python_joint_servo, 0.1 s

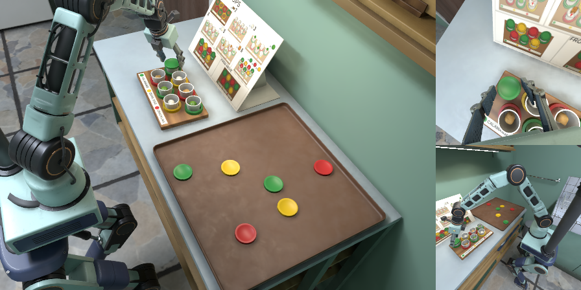R joints -34 35 11 91 -12 32 9, 513 423 81, 29 24 -93, 66 -75 0, 67. Torso joints 290. Base. Camera 135 -652 918, 31 57 -76, 89 -45 4
arm.servo_j([-0.586, 0.617, 0.190, 1.597, -0.216, 0.558, 0.164])
arm.gripper.move(0.067)
torso.move(0.290)
base.move(0.000, 0.000, 0.000)

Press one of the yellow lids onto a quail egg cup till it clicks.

arm.servo_j([-0.585, 0.616, 0.190, 1.598, -0.215, 0.557, 0.163])
arm.gripper.move(0.073)
